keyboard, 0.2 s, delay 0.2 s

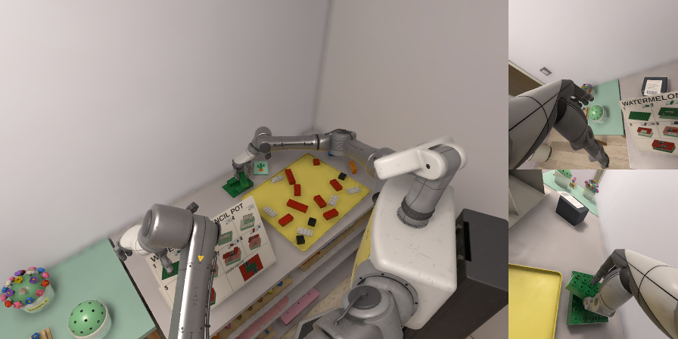R -66 1035 1065, 0 100 0, -96 0 -28, 15, tips 15 29 134, 16 70 135, 7 48 68, -11 47 60. L -262 675 412, 0 100 0, 91 0 -41, 104, tips 9 10 133, 25 -112 135, 6 -113 135, -11 -113 131. Base. Camera 1913, -1 68 73, 100 1 0

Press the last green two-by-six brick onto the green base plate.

R> a24 f8 s3 q6 x14 thumb 0 0 -1
